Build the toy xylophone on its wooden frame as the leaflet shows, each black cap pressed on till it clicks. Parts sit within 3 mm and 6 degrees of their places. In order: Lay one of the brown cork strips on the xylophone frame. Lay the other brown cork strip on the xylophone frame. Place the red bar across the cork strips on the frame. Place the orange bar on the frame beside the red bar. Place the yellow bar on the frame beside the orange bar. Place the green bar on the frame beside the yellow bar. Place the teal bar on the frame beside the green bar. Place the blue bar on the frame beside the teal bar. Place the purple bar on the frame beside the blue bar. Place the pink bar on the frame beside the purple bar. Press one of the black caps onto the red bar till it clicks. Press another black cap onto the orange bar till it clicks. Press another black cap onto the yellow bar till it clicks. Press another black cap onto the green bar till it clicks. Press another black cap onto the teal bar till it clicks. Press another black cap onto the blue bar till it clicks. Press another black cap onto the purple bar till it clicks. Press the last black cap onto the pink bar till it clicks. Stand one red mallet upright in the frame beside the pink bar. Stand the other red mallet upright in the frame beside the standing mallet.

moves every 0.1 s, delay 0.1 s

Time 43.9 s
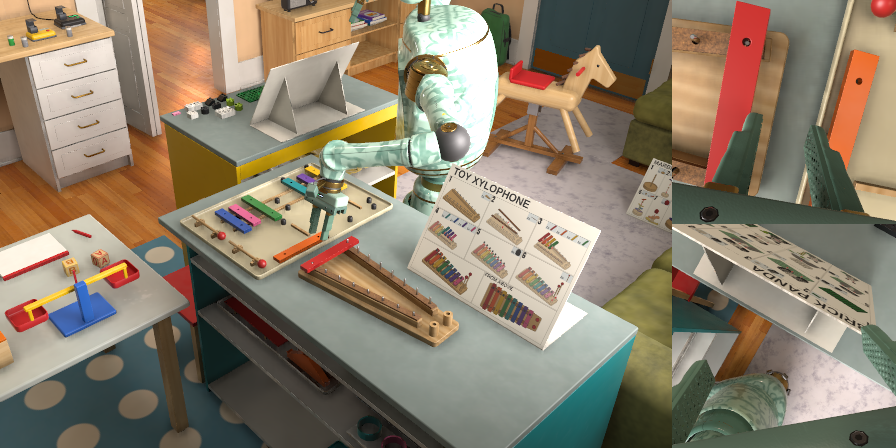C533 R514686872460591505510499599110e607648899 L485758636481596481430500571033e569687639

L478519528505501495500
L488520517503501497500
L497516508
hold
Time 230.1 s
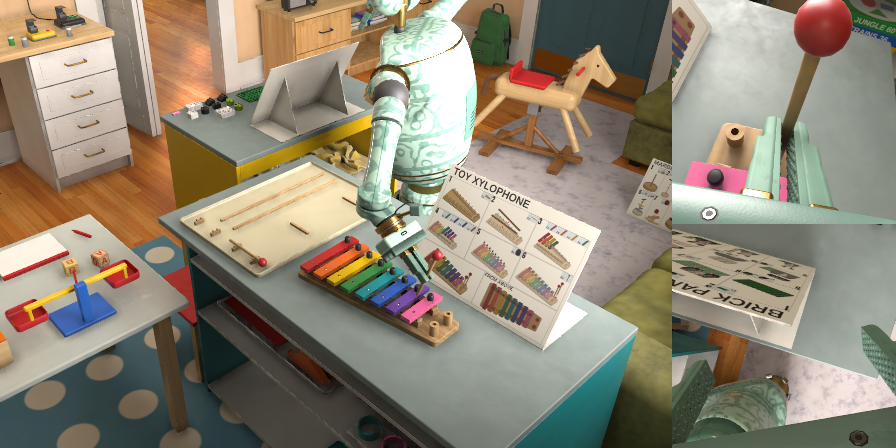C533 R526700895461591514532499595110e622666903 L551741565556561444430500429007e537670660

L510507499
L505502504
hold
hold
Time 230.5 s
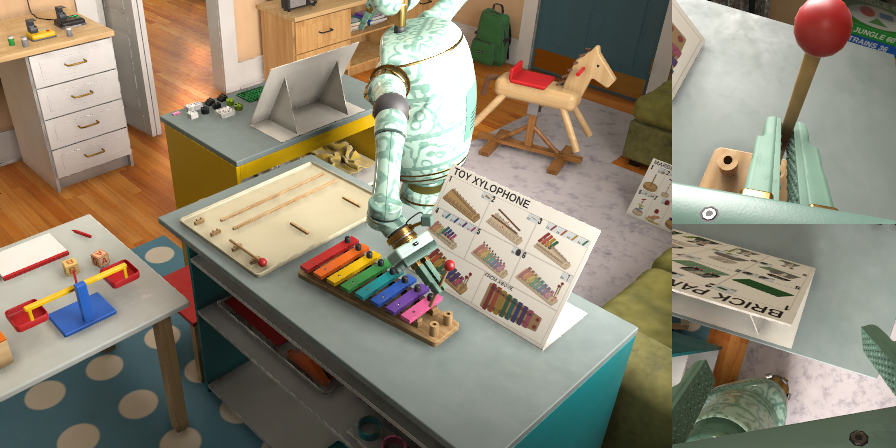C533 R526700895462591514532499595110e622666903 L558744559557558442429500429007e537676659

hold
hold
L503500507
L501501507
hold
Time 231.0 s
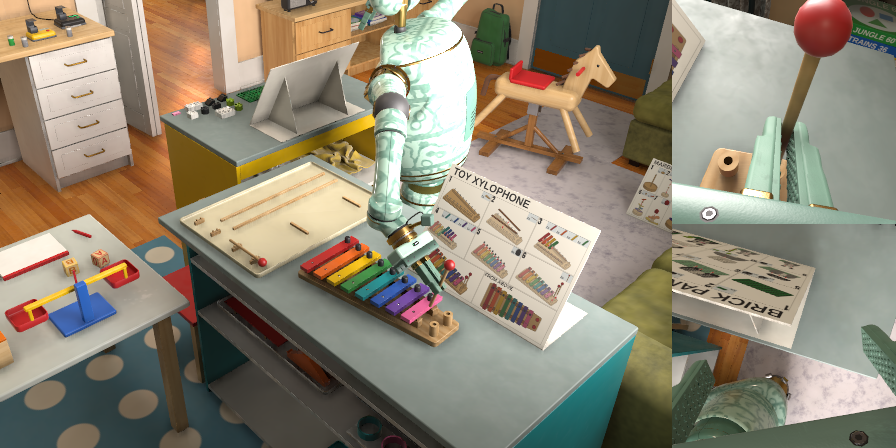C533 R526700895462591514532499595110e622666903 L557744559557558442429500429007e537676659

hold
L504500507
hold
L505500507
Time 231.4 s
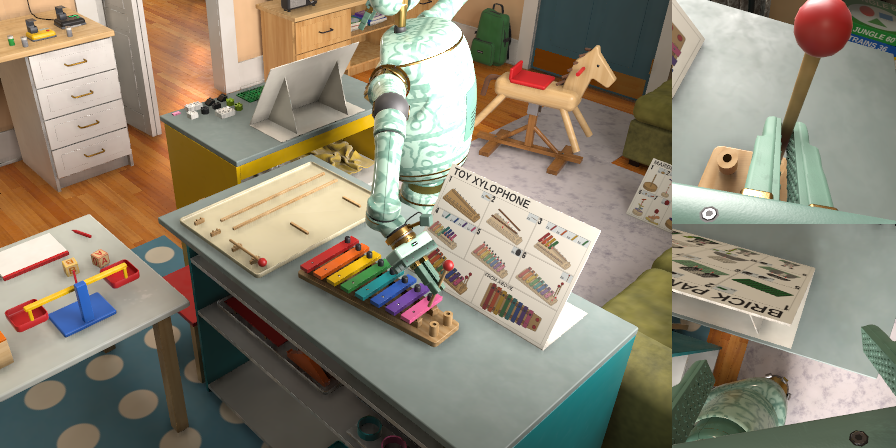C533 R526700895462591514532499595110e622666903 L557744559557558442429500429007e537676659

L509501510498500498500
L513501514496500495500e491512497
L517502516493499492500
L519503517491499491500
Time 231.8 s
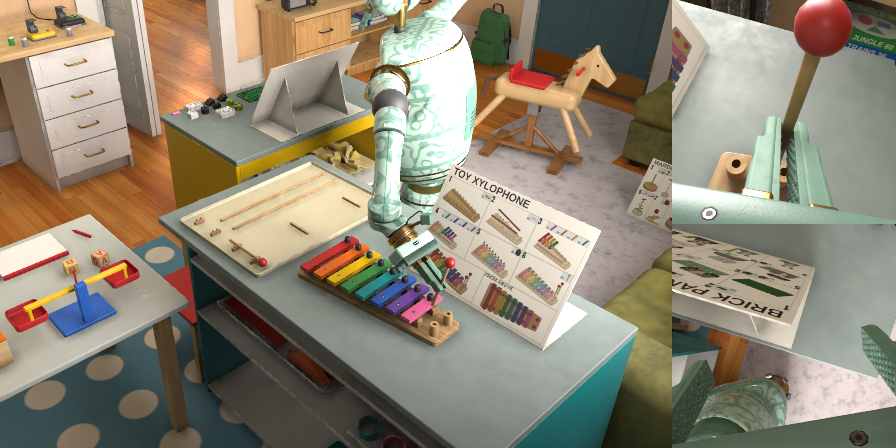C533 R526700895462591514532499595110e622666903 L559744561559555440429500430007e537674659

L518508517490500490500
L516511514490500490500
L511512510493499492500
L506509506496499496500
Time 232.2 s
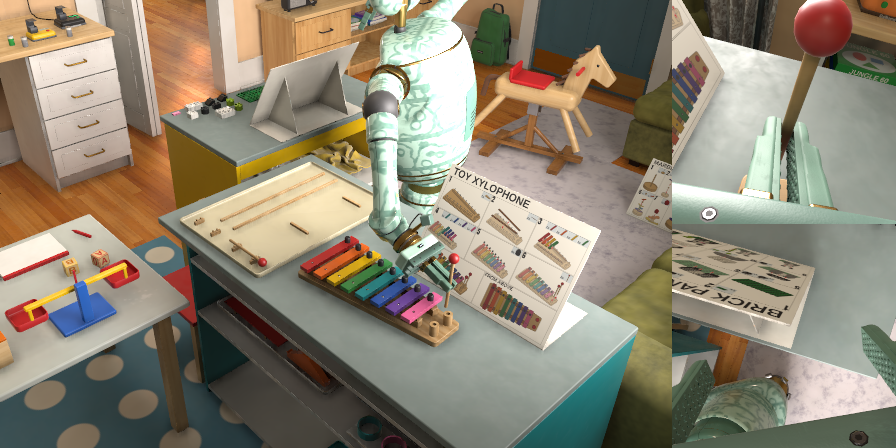C533 R526700895462591514532499595110e622666903 L566748566566536434429500430007e531675659

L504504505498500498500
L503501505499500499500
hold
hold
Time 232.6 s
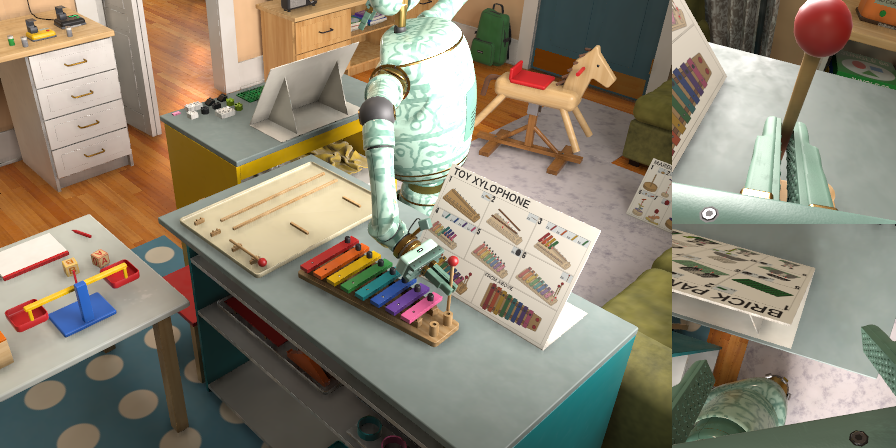C533 R526700895462591514532499595110e622666903 L566750567567533433429500430007e529679659

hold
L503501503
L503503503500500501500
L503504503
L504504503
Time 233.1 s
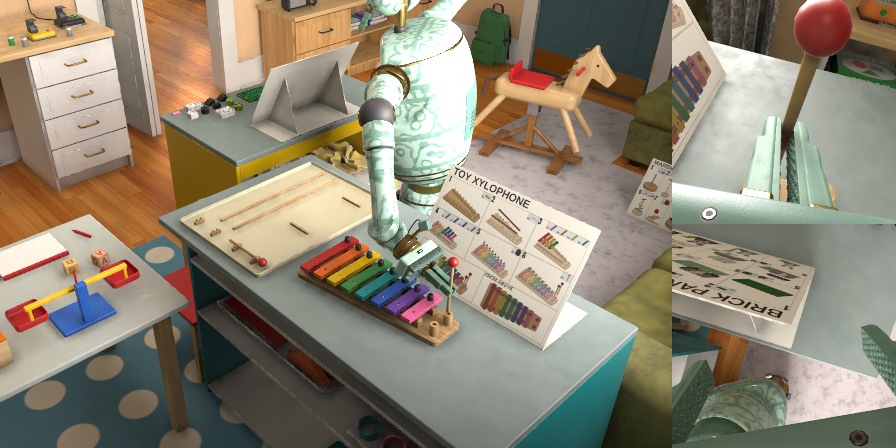C533 R526700895462591514532499595110e622666903 L566751566567533433429500430007e528680658

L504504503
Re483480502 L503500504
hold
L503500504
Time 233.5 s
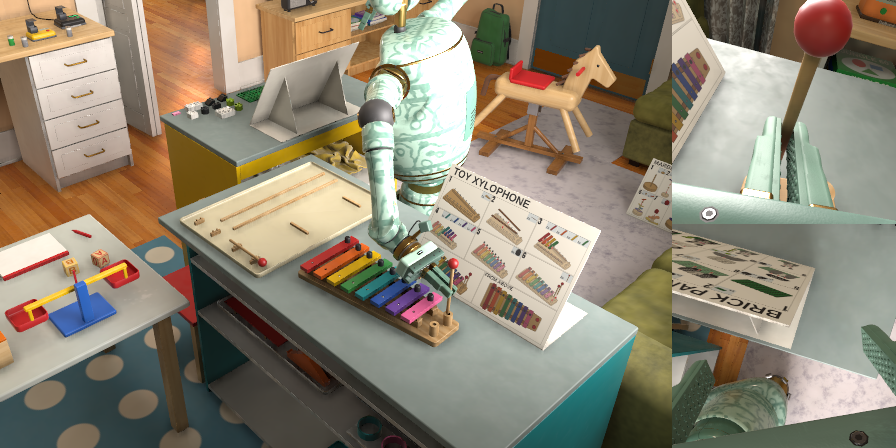C533 R526700895462591514532499595110e622666903 L566751566566533433429500430007e528681658

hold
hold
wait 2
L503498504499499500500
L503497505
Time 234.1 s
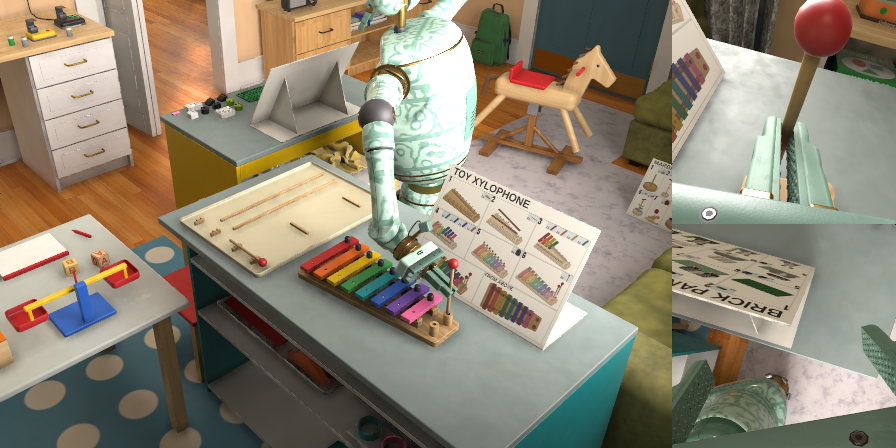C533 R526700895462591514532499595110e622665902 L566751566566533433429500430007e528680658

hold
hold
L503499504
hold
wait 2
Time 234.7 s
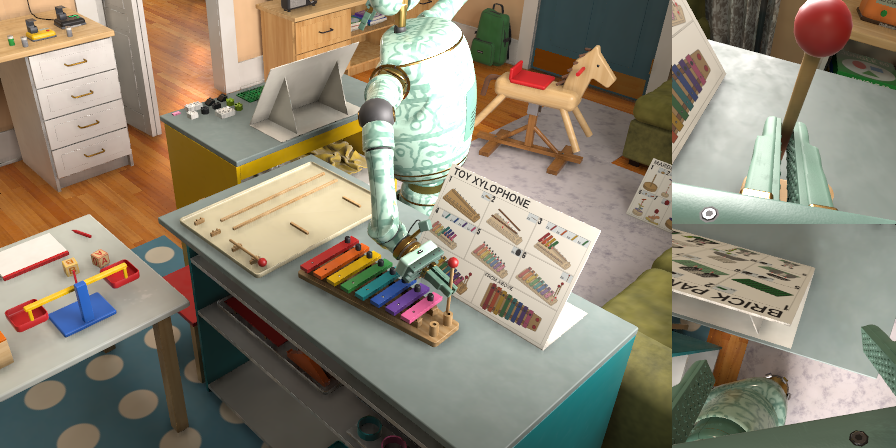C533 R526700895462591514532499595110e622665902 L566751566567533433429499429007e528680658

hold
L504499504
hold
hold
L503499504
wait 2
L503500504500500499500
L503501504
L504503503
